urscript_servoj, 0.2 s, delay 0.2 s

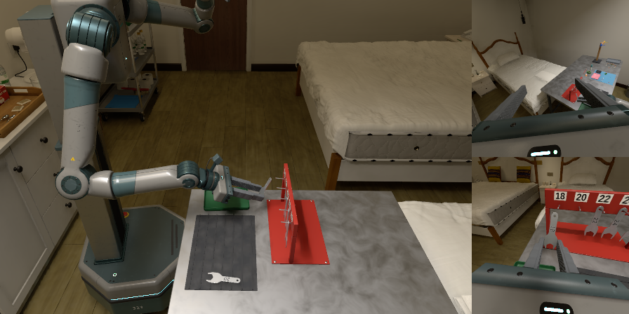R joints -19 21 11 112 -150 31 1, 542 -410 61, 90 4 -44, -2 -99 -13, 33. L joints 66 31 -28 133 -110 79 29, 554 33 610, 51 -78 -35, -83 -56 4, 128. Torso joints 850. Camera 332 -1286 833, 12 81 -57, 99 -15 0
servoj([-0.3313, 0.3620, 0.1843, 1.9497, -2.6199, 0.5434, 0.0127]) # right
rq_move(189) # right
servoj([1.1541, 0.5462, -0.4803, 2.3207, -1.9115, 1.3861, 0.5069]) # left
rq_move(0) # left
set_torso([0.850])

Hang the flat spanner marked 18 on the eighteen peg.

servoj([-0.3025, 0.1047, 0.2831, 1.9273, -2.8221, 0.3826, -0.1432]) # right
rq_move(253) # right
servoj([1.1556, 0.5454, -0.4807, 2.3210, -1.9122, 1.3871, 0.5084]) # left
